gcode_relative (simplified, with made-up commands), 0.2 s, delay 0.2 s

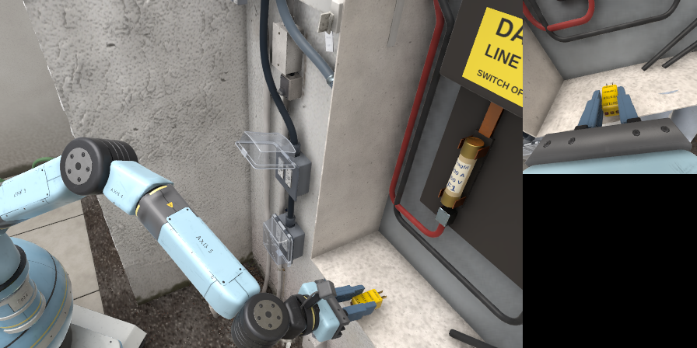R 1144 76 1071, 72 63 -28, 66 -75 0, 29. Camera 1093 -384 1748, -24 72 -65, 95 32 0

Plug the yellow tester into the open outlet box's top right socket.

G91 G1 X-4.7 Y-5.1 Z1.0 A0.0 B0.0 C0.0 S1.0
